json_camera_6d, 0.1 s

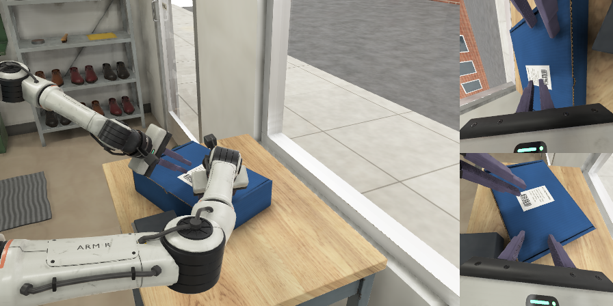R -41 121 1029, -11 39 91, 98 -12 18, 63. L -133 38 1101, 54 32 78, -47 88 -3, 14. Base. Camera 1513, 0 -87 -49
{"right": {"position": [-0.041, 0.121, 1.029], "rotation": [-0.181, -0.913, 0.365, 0.977, -0.123, 0.175], "gripper": 0.063}, "left": {"position": [-0.133, 0.038, 1.101], "rotation": [0.698, 0.350, -0.624, -0.470, 0.882, -0.032], "gripper": 0.014}, "base": [0.000, 0.000, 0.000]}

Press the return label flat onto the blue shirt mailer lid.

{"right": {"position": [-0.042, 0.126, 1.033], "rotation": [-0.177, -0.911, 0.372, 0.976, -0.114, 0.185], "gripper": 0.063}, "left": {"position": [-0.099, 0.020, 1.127], "rotation": [0.698, 0.347, -0.626, -0.492, 0.868, -0.068], "gripper": 0.014}, "base": [0.000, 0.000, 0.000]}
